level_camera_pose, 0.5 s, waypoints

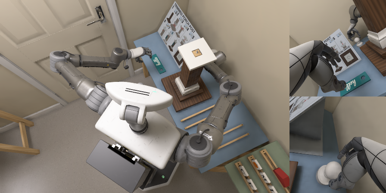R 389 1268 770, 0 100 0, 11 0 99, 41, tips 12 11 134, 16 91 136, 7 47 81, -10 44 72. L -80 1137 725, 34 93 15, -85 37 -38, 54, tips 13 -16 134, 25 -86 135, 6 -86 135, -11 -86 131. Base. Camera 1997, -7 93 36, 100 8 0
R597817443500600500511500599041t500500500i500500500m500500500r500500500 L480784431534593515415537462054t500500500i500500500m500500500r500500500 B500500500

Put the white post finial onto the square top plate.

R597821443500600501510499600041 Lm500501500
